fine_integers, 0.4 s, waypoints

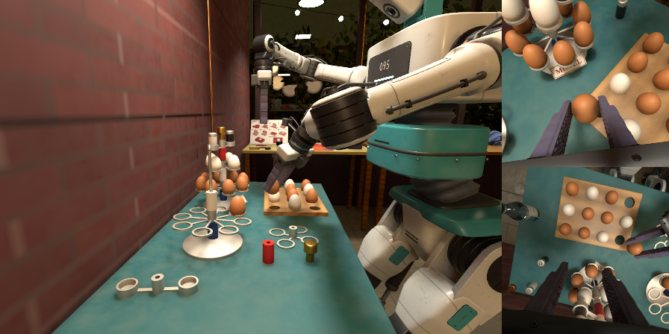R 441 -280 308, 0 0 -100, 0 100 0, 56. L 416 -128 101, 41 -40 -82, -71 -71 0, 43. Base. Camera 483 698 339, 1 -98 -21, -100 0 -1
44088,-28031,30831,0,-31404,61,5647,41642,-12832,10094,25834,-10693,8142,4329,0,0,0

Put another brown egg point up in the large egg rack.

44079,-28011,30815,-1,-31403,73,5647,47983,829,16193,24458,-12681,7739,4036,-9,1,0
